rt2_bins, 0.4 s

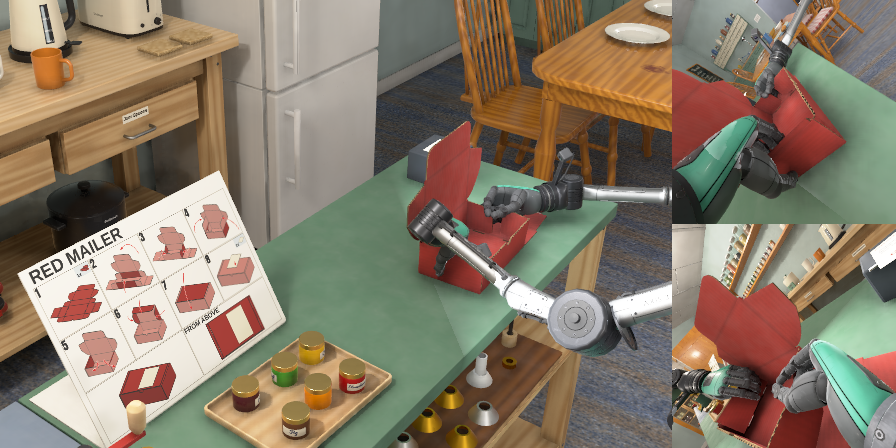R 610 -103 885, -1 100 -7, 100 1 2, 0, tips 19 39 123, 17 52 124, 6 44 70, -10 40 62, -21 40 56. L 622 76 855, 22 -19 -96, 2 98 -19, 32, tips 14 -23 124, 21 -71 125, 4 -69 125, -13 -69 122, -27 -70 109. Base. Camera 7 1441 1805, 47 -73 -50, -84 -55 1

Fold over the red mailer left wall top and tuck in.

0 128 128 128 128 128 128 255 128 130 128 128 127 127 128 128 127 128 128 127 128 128 128 128 128 128 128 128 128 228 129 118 126 128 132 127 129 131 127 128 130 128 128 130 128 128 128 128
